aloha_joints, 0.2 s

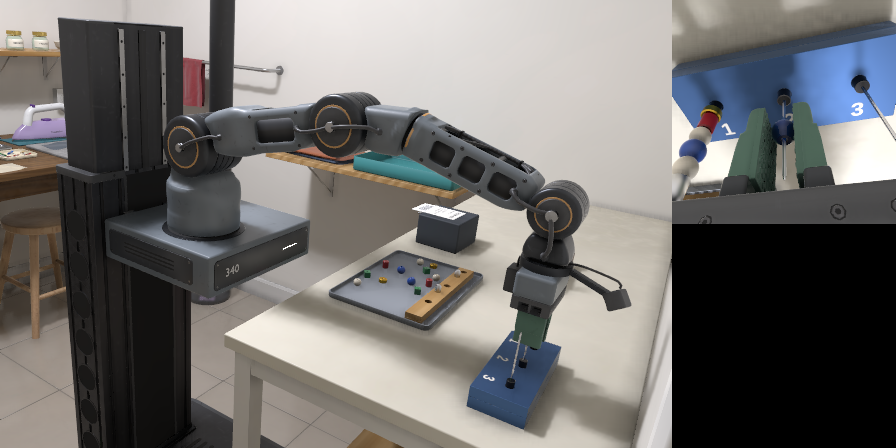R joints -2 68 39 0 73 2, 694 20 90, -1 0 -100, -1 -100 0, 17. Torso joints 495. Base. Camera 829 -760 477, -50 81 -32, 84 54 8
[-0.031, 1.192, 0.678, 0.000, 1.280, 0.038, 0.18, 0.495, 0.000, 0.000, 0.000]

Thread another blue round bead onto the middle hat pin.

[-0.032, 1.214, 0.683, 0.000, 1.253, 0.038, 0.34, 0.495, 0.000, 0.000, 0.000]
